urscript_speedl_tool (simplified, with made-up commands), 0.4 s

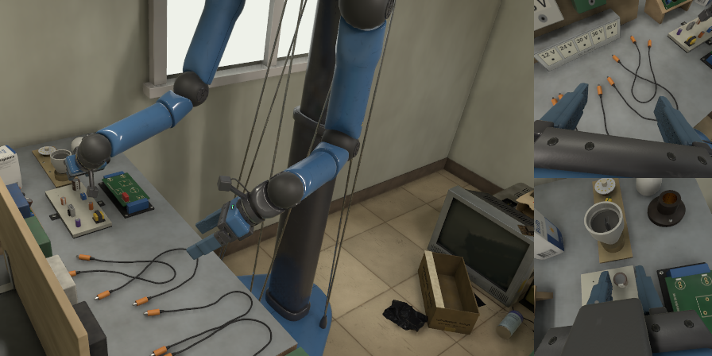R -442 829 1228, -42 72 56, 80 0 60, 36. L -67 731 872, -77 64 -3, 7 13 99, 94. Base. Camera 901, 6 54 84, 99 -11 0

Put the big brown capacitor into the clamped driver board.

right: speedl(in_tool([-0.025, -0.017, 0.060, 0.00, 0.02, -0.02]), a=5)
right: rq_move(158)
left: speedl(in_tool([0.000, 0.000, 0.000, 0.00, 0.00, 0.00]), a=5)
left: rq_move(0)
set_base([0.000, 0.000, 0.000])
